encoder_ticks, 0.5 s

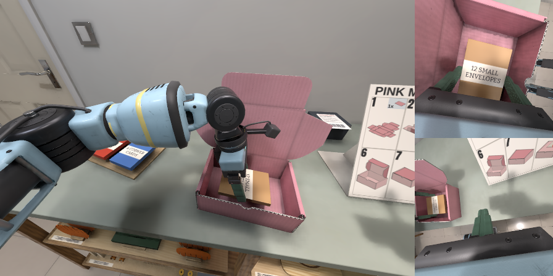R joints 153 90 -84 133 105 -89 50, 395 -358 180, 44 20 -87, -1 -97 -23, 0. L joints 126 14 -84 93 98 -80 -18, 489 -51 58, -4 -30 -95, -99 13 0, 94. Torso joints 308. Base. Camera 231 11 383, 79 10 -60, 12 -99 0
3794,3078,1089,3561,3238,1039,2616,0,3482,2213,1091,3109,3168,1143,1839,94,308,0,0,2048

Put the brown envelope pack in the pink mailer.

3797,3075,1093,3557,3242,1035,2617,0,3454,2219,1054,3119,3139,1187,1832,87,306,0,0,2048
